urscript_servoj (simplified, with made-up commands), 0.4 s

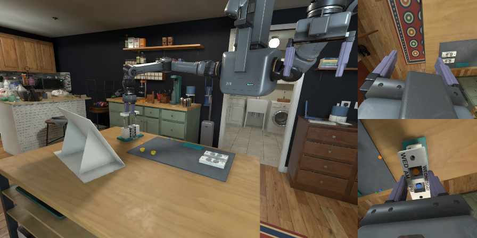R joints 104 64 -123 63 -75 14 -101, 485 -611 199, 0 -1 -100, 18 -98 1, 50. L joints 141 32 -143 76 -83 45 116, 542 374 470, 0 0 -100, 0 -100 0, 94. Torso joints 776. Base. Camera 1086 425 432, -72 -66 -23, -68 73 5
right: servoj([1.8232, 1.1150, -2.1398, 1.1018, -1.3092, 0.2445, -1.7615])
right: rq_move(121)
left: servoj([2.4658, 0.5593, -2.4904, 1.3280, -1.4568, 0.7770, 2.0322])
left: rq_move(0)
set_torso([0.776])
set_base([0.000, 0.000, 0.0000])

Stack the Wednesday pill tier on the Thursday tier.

right: servoj([1.7992, 1.1124, -2.1383, 1.0973, -1.2875, 0.2463, -1.7573])
right: rq_move(145)
set_base([0.000, 0.000, -0.0001])
